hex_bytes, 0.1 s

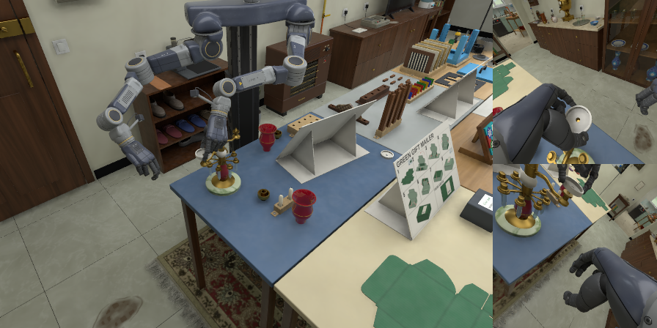R -363 767 902, 1 100 1, 85 -1 -52, 36, tips 15 21 124, 23 72 126, 6 72 125, -10 40 66, -22 39 59. L -155 679 916, -41 91 -8, -20 0 98, 35, tips 16 -13 124, 15 -80 125, 6 -45 62, -10 -43 56, -22 -42 51. Base. Camera 917, 0 63 78, 100 0 0

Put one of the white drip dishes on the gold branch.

8008008008008008009F3800800800800800800800800800800800800800800800800800800800800800CC2800800800800800800800800800800800800800800800800800800
